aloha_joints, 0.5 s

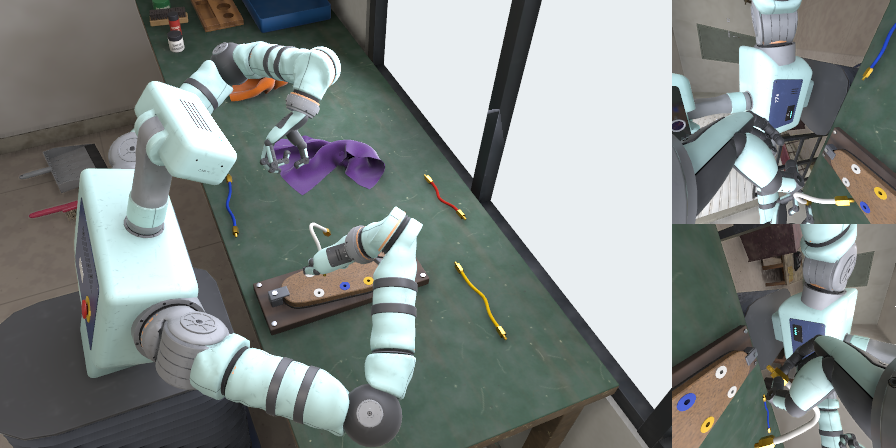R joints 85 66 -37 112 -74 116 26, 404 -118 154, 0 62 -79, -100 1 0, 2, tips 17 28 90, 15 48 92, 5 38 53. L joints 113 61 -56 102 -61 110 32, 405 53 241, 0 -58 -82, 100 0 0, 15, tips 14 -20 91, 14 -59 92, 5 -37 63. Torso joints 98. Base. Camera 149 -820 1084, 25 62 -74, 93 -38 0
[1.977, 1.073, -0.974, 1.772, -1.065, 1.918, 0.556, 0.19, 0.014, -0.020, 0.091, 0.014, -0.059, 0.092, 0.005, -0.037, 0.063, 1.476, 1.156, -0.640, 1.954, -1.294, 2.016, 0.445, 0.03, 0.017, 0.028, 0.090, 0.015, 0.048, 0.092, 0.005, 0.038, 0.053, 0.098, 0.000, 0.000, 0.000]

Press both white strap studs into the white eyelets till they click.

[1.974, 1.069, -0.975, 1.768, -1.065, 1.921, 0.548, 0.20, 0.014, -0.018, 0.091, 0.014, -0.061, 0.092, 0.006, -0.037, 0.063, 1.475, 1.156, -0.640, 1.954, -1.293, 2.016, 0.443, 0.00, 0.016, 0.039, 0.084, 0.018, 0.037, 0.085, 0.005, 0.038, 0.053, 0.098, 0.000, 0.000, 0.000]
